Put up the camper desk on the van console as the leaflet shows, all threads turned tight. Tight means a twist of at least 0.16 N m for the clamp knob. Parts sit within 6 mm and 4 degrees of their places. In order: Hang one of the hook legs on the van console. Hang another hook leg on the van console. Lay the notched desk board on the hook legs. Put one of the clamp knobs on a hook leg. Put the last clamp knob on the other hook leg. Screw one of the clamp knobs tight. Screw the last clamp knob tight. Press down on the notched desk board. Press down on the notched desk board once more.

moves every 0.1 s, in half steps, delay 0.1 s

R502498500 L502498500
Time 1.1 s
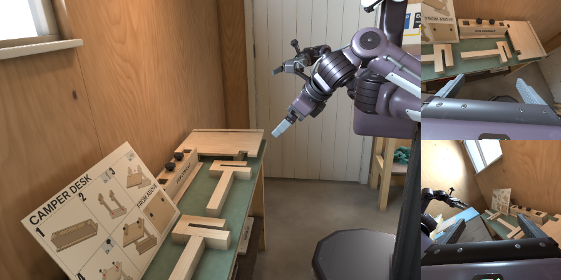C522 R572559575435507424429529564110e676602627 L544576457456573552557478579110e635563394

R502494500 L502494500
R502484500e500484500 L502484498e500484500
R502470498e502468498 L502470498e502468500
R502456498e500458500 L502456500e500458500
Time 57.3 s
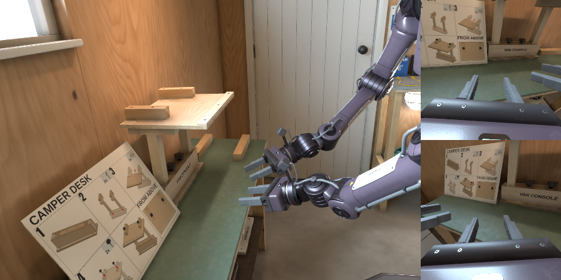C522 R519624475407531482481499598052e642571524 L513624443419531549552500586052e584553353

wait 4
R500500498 L502500498
hold
hold
hold
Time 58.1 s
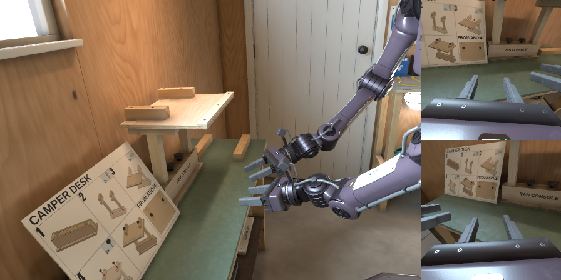C522 R519624475407531482481499598052e642571524 L513624443419531549552500586052e584553353

B501499500
B506497499
B515493497
B523489494
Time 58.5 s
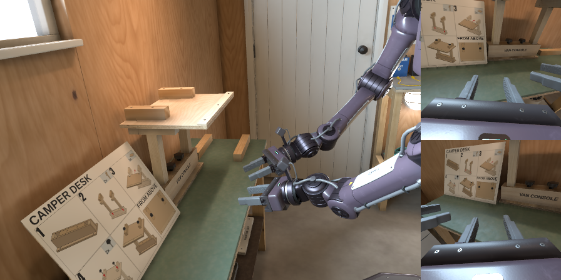C522 R518624476406531483481499598052e641571525 L512624444419531549552500586052e583553354

B531485493
B537481491
B543478490
B546477489
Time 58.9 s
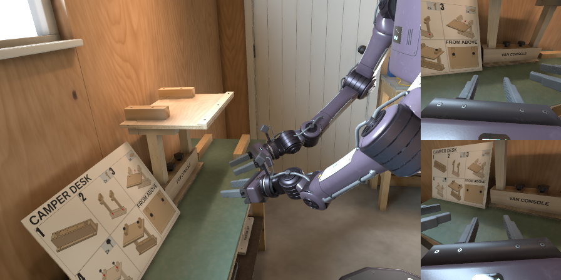C522 R505624489406531485484499599052e631571533 L499624458420531551554500584052e570553364

B548476489
B549476489
B549476489
B547476489
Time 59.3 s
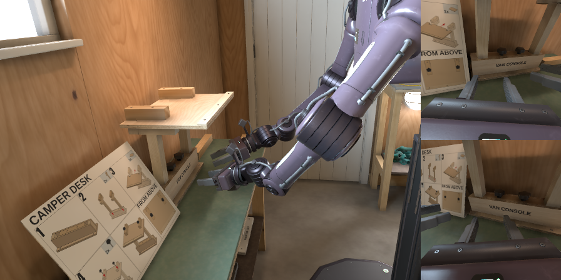C522 R488624509406531488487499599052e616571549 L481624478422531554557500582052e549553382

B543478490
B539481491
B533484492
B526487494
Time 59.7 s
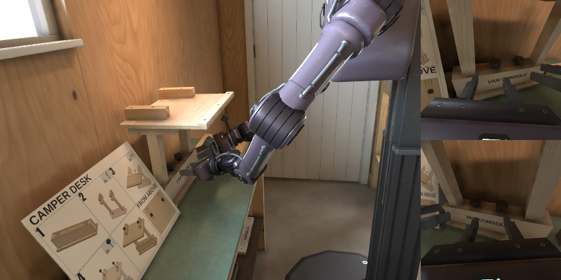C522 R474625528405531491490499599052e603571563 L465624496423532556559500581052e530553398

B518491496
B509495498
hold
hold
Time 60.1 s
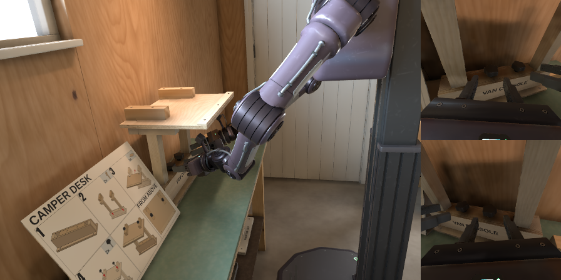C522 R469625534405531492491499600052e597571570 L460624503424532557560500580052e522553406

hold
L498500500
hold
hold
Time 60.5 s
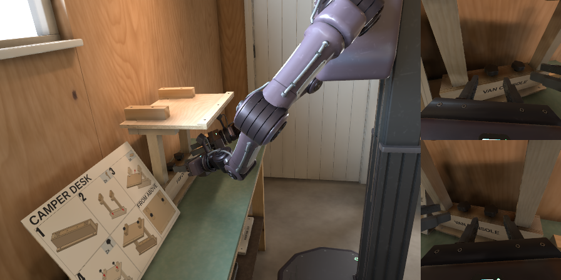C522 R469624533405531492491499600052e597571570 L460624502424531557560500580052e522553406

hold
hold
hold
hold
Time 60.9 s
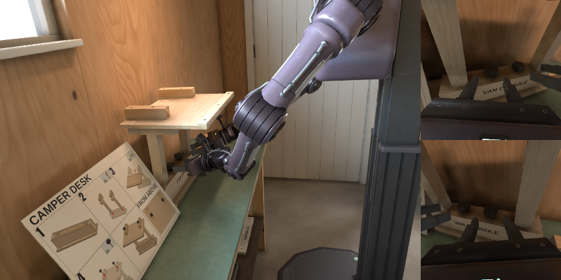C522 R469624534405531492491499600052e597571570 L460624502424531557560500580052e522553406

R484502499 L489502511
R466506495 L474504524
R456508494498500500500 L465508529
R456510494 L466510527
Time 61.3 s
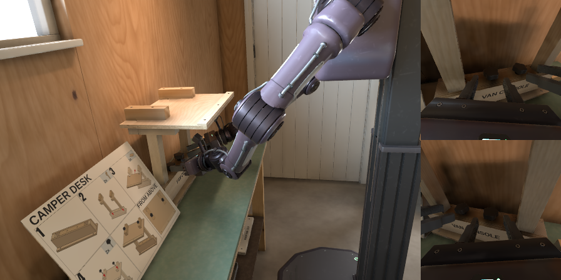C522 R464625533405531492491499600052e593571568 L456625506424531557560500580052e521554409

R460510495 L470510525
R464510497 L472508524
R472508498 L478508518
R478506496 L483506513
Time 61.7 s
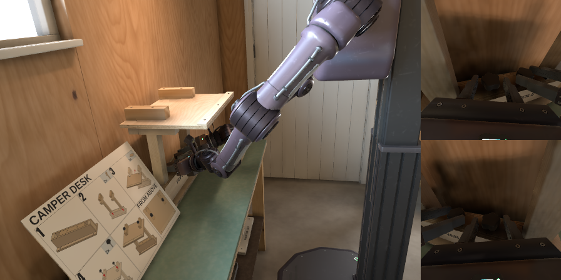C522 R455628532405531492491500600052e585572563 L449628511424531557560500580052e521556417

L493502507
R498498500 L500498502
hold
R502498500500500500460 L502498498500500502460
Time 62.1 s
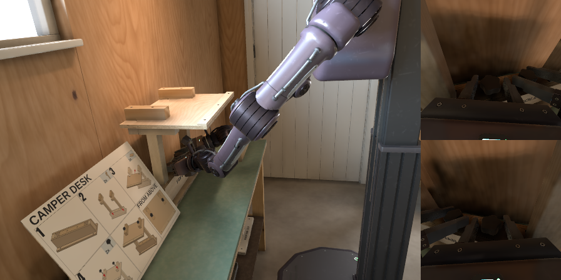C522 R452629532405531491491500600052e582571560 L447629513424531557560500580052e521556420

R502498500500500500460 L502498500500500502460
R502498500500500500460 L502498500500500500460
hold
L502498498500500500460
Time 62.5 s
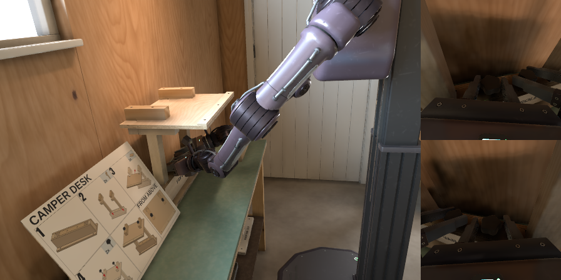C522 R452629532405531491491500600051e581571561 L447629513424531557560500580037e521557420

R502498500500500500460 L502498498500500500490
R502498500500500500490 L502498498500500500490
R502498500500500500490 L502498500500500500490
R502498500500500500490
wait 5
R502482498 L502482500
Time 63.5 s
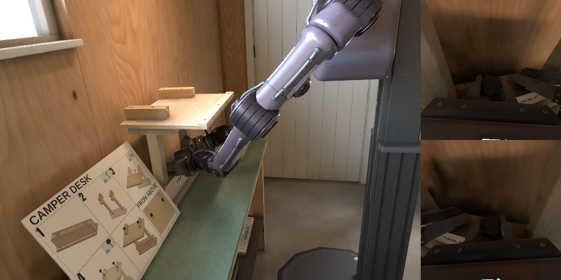C522 R452629532405531491491500600036e581571561 L447629513424531557560500580036e521557420

R502466498 L502464500
R502458500 L502456500
R504456500 L502456498
R508460499 L508458497
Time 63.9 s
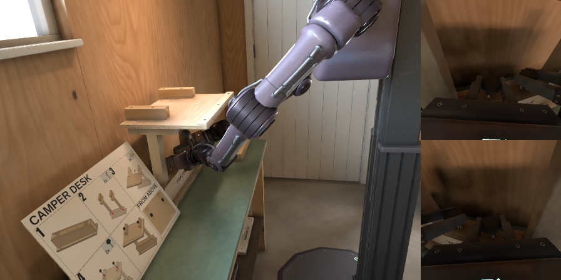C522 R452622532405531491491500600036e583571564 L447622513424531557560500580036e519554416

R516466497 L518464496
R537478489 L543480490
R555490489500498502500 L558492479
R570506504500494502500 L558510453500506500500
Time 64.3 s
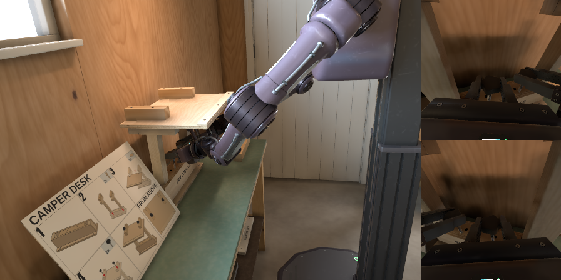C522 R458616530406532491491500600036e588570568 L453616511424531557560500580036e518551410

R578516527502492500500 L545522426500510500500e511484445
R572518554502490500500 L520522407502512500500
R560512577500488500500 L501514398502514500500
R551500589500488500500 L489502395500514500500
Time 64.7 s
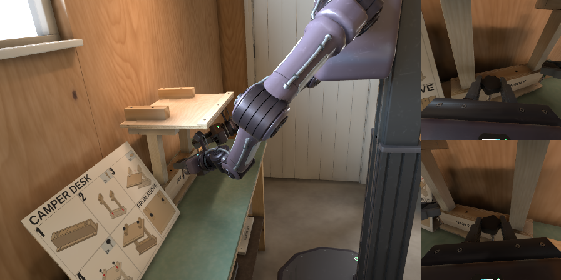C522 R474619539406531485484499599036e600567577 L461620494429531563566499575036e521548398

R544484592500488500500e539452558 L483488398500512500500
R536468589500488500500 L478472404500512500500
R531452587500488500500 L474456407500514500500
R523436578500488500500 L473436421500514500500
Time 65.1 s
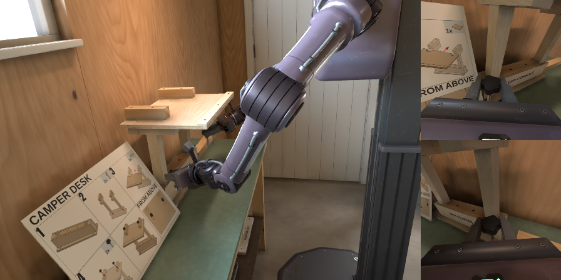C522 R482615559408532477475499597036e609556591 L456616471435531569573500569036e524538383

R516424570500488500500 L473420435500514500500
R505414555500488500500 L476408456500512500500
R498404542500488500500 L476398472500512502500
R490400525500490500500 L481394490500512502500
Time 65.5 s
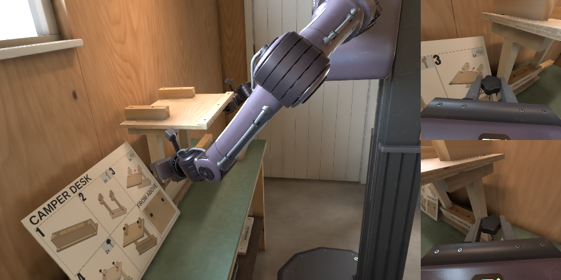C522 R485598573411532468466500594036e613540602 L450598459442531575579499561036e529523371

R485398513500490502500 L484392505500510500500
R478396500500490502500 L486392517500508500500e511460485
R475398490500490500500 L490396527500508500500
R470400477500492500500 L491398539500508500500
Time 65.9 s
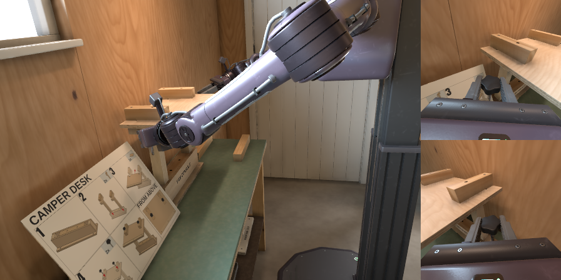C522 R481578575413531462460499592036e614529607 L447577460447531579583500556036e534513365

R467404467500492500500 L492400547500508502500
R464410455500492500500 L495406556500508502500
R462416449500494502500 L498412564500506500500
R459424440498494502500 L502420574
